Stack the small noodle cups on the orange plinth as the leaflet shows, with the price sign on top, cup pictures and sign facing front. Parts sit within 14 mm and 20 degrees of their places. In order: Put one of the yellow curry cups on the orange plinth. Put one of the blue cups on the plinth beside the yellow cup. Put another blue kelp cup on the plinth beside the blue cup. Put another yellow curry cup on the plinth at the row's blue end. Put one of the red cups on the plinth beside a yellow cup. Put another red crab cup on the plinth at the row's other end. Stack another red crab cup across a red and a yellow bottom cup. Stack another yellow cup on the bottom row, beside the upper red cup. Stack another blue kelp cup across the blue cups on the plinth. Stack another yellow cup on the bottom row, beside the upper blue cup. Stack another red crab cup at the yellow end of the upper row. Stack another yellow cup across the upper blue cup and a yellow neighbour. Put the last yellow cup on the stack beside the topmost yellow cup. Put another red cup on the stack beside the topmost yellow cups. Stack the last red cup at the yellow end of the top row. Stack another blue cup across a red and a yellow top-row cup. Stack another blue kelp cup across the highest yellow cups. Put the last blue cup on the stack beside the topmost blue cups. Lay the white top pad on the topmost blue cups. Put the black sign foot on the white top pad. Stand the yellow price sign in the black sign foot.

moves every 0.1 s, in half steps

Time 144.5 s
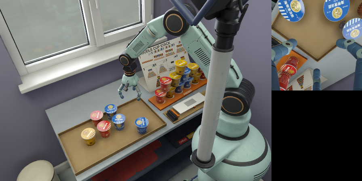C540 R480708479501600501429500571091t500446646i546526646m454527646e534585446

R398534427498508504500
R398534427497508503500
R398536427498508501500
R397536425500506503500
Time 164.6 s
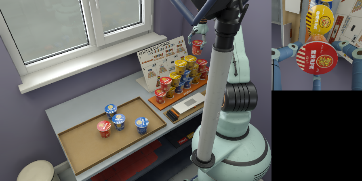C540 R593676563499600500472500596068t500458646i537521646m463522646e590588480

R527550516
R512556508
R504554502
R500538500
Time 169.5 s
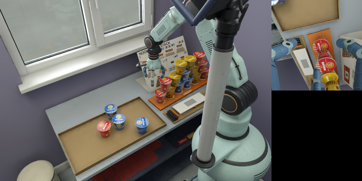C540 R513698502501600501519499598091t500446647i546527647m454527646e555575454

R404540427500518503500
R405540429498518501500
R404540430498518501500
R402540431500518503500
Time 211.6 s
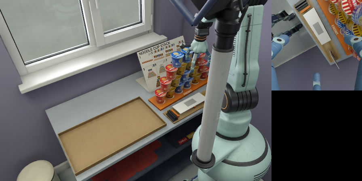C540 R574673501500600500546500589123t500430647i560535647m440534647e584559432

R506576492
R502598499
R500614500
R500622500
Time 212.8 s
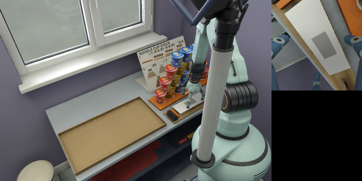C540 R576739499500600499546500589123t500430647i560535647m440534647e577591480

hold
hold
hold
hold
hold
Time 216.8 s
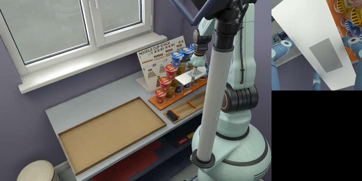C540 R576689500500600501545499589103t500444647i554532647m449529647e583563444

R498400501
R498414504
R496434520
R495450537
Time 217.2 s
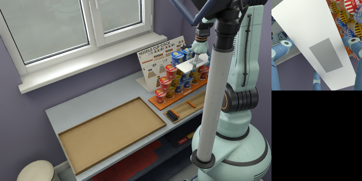C540 R575671502500600500545500589103t500444647i554532647m449529647e584559432

R492466555
R490478570500498500500
R487488588500496500500
R487496600500496500500
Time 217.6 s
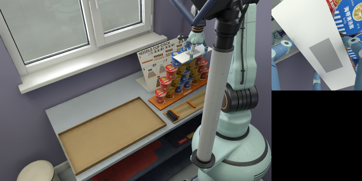C540 R573667519500600499544500590103t500444647i554532647m449529647e583562441

R486500603502496499500
R487502597502496499500
R488502577501496502500
R494502553
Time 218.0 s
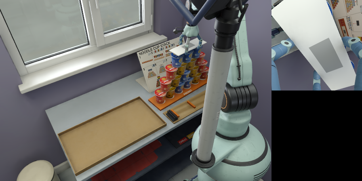C540 R570667538500600499541501591103t500444647i554532647m449529647e581570458

R497502527
hold
hold
hold
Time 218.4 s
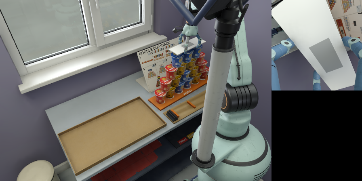C540 R570667540500600500541500591103t500444647i554532647m449529647e581572461

R501512502500498500500
R503524503498496501500
R501528502
R502526499498498501500
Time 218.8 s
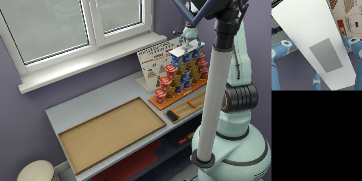C540 R570672541499600499539501592103t500444647i554532647m449529647e581573462

R502520499
R500514500
hold
R500502500
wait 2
Rt500498500i496498501m499500500
Rt500499500i500500501m500500501
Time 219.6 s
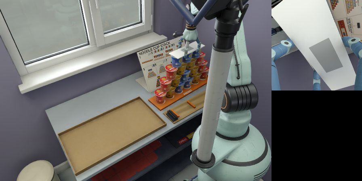C540 R570675541499600499539502592104t500443647i554532647m449529647e581574464

Rt500498500i502501500m498501500
Rt500497500i504502500m497503500
Rt500489500i507504499m493505499
hold
Ri502501500
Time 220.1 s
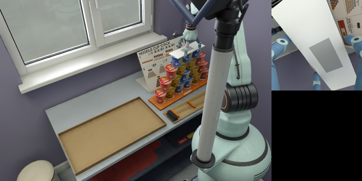C540 R570675541499600499539502592121t500433647i561536646m442534647e581574464

Ri499499500m497501500
Rt500499499
hold
R500486500
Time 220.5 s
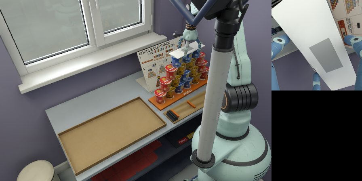C540 R570675541499600499539502592122t500431647i560535646m440534647e581574464

R499462498
R495454486
R488462468500496500500
R478478442500490500500
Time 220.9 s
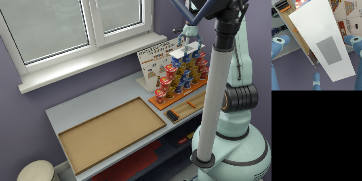C540 R568666536499600499537501593122t500431646i560535646m440534647e581571458

R467492414500484500500
R461498395500480500500
R460502391500478500500
R464506401500476500500
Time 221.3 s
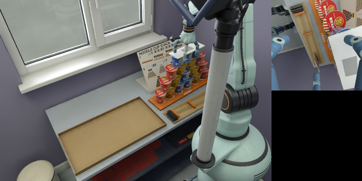C540 R560666513499600500522500598122t500431646i560535646m440534647e580562441

R470514417499478498500
R475524432499484498500
R481532448498488501500
R486548459498490501500
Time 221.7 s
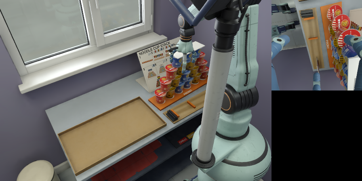C540 R555672499500600500510500600122t500431646i560535646m440534647e580559432

R489568470498494501500
R490588477500494500500
R489606475500494500500
R488616471500494500500
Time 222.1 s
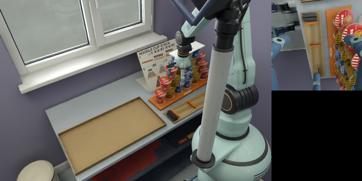C540 R553693493500600500505500600122t500431646i560535646m440534647e576562440

R489620470500494500500
R489618470501496502500
R489618470501496502500
R491610471501496502500
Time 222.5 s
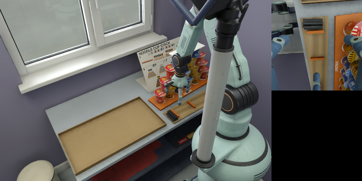C540 R551719486501600500502500600122t500431646i560535646m440534647e565573457

R490602474501496502500
R491586478
R494562484
R496536490
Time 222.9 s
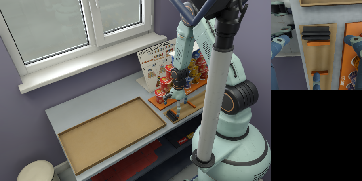C540 R549736482500600500500500600122t500431646i560535646m440534647e556587469

R499514496500498500500
hold
R500500500
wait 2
R503514500t500505500i495497500m509495500
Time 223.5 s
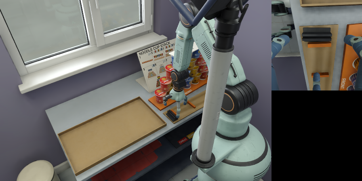C540 R549737482500600500500500600122t500431646i560535646m440534647e555588470

R503528500
R500536500t500505500m504498500
R498536501i495497500m503499500
R500534500
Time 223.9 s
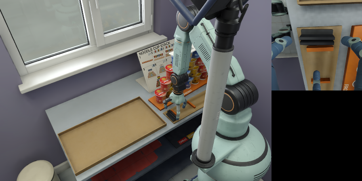C540 R549744482501600500499500600110t500436646i555532646m447530647e553595475

R502530499t500502500
R500518500t500503500i498499500
R500506500t500504500
Rt500502500i495497500m504497500
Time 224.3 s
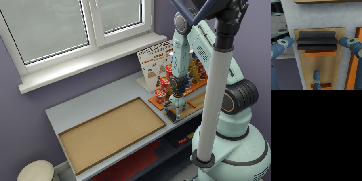C540 R550749482501600500499500600104t500439646i551530646m448530647e552599477

R500500500t500502500i500499500m501500500
Rt500503500i495497500m505497500
Rt500501500i502501500m499501500
Rt500510501i493496500
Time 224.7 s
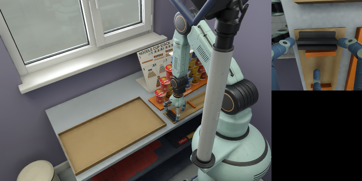C540 R550749482500600500499500600097t500442646i548528646m452528647e552599477

Ri493496500
Rt500510500i493496500
Rt500506499i495497500
Rt500507499i494496500
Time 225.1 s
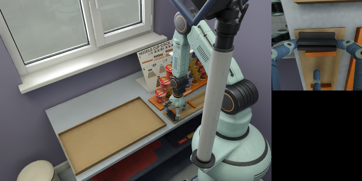C540 R550749482500600500499500600090t500450647i544526646m450529647e552599477

Rt500508499
Rt500510499i495494500
Rt500510499i496492500
Rt500510499
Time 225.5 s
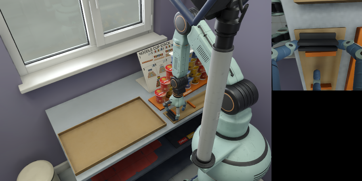C540 R550749482500600500499500600088t500453647i544527647m450529647e552599477

hold
hold
R500480500
R500460500
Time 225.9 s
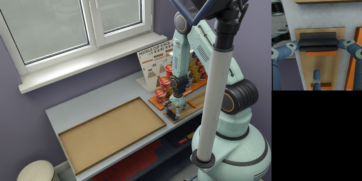C540 R549747482500600500499500600089t500454647i545528647m450529647e552597476

R501450502500502500500
R501450502
R501448504
R502444506500502500500
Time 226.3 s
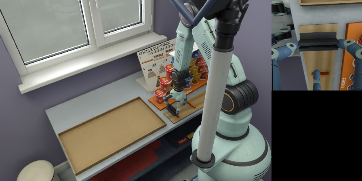C540 R550737482500600501500499600089t500454647i545528647m450529647e556587469

R508422515500506500500
R512400526500512500500
R515392532498516501500
R515394535499520498500
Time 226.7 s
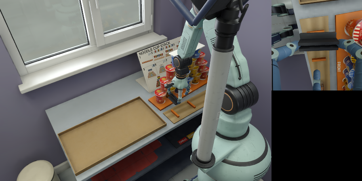C540 R552716487499600501508500600089t500455647i545528647m450529647e566573456

R515392538499522498500
R515392538499524498500
R516392536500526500500
R516394536500526500500
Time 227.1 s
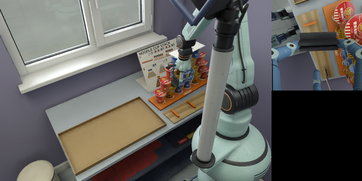C540 R555692495499600500526500597089t500455647i545528647m450529647e576563442

R515392538499528498500
R513396536499530498500
R515408535500528500500
R515428535500530500500
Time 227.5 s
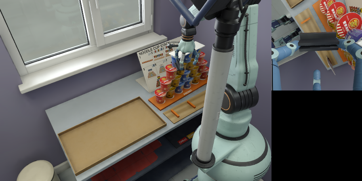C540 R558669503499600500546500589089t500455647i545528647m450529647e581559433

R521454551499546498500
R528478571499562498500
R537492590500574500500
R542498599502580499500
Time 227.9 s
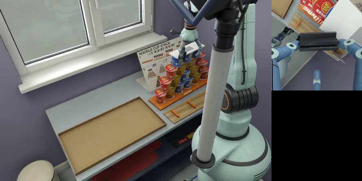C540 R563662515500600500575500566089t500455647i545527647m450529647e581562441

R543498598502576499500
R540498590503564500500
R532500573503546500500
R522502552502528499500
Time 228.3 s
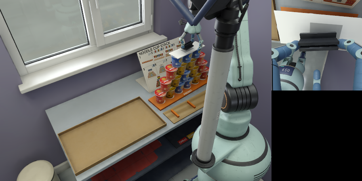C540 R573662537500600499599500515089t500455647i545527647m450529647e582569456

R510500526
R504500507
R500500500503500500500
hold
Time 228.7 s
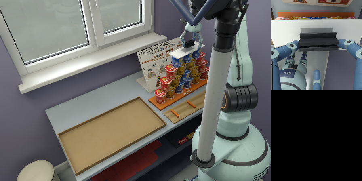C540 R574662541500600500599500510089t500455647i545527647m450529647e582571459

hold
R496510498499502498500
R495520497497506497500
R496522498497504497500
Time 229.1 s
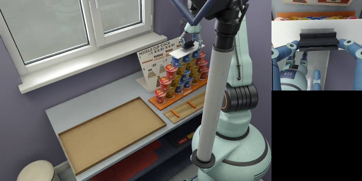C540 R573664540501600499600499508089t500455647i545527647m450529647e582571460

R497520500
R500516500
R500512500
hold
